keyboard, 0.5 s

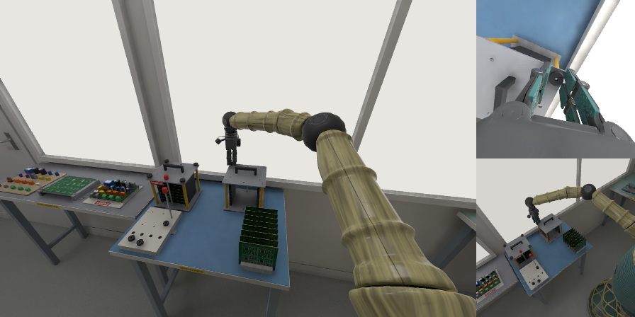R -35 487 866, 1 100 -1, 7 1 100, 27. Base. Camera 1554, 0 48 88, 100 0 0

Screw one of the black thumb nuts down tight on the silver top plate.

> d4 w3 x1 B 0 0 0.1
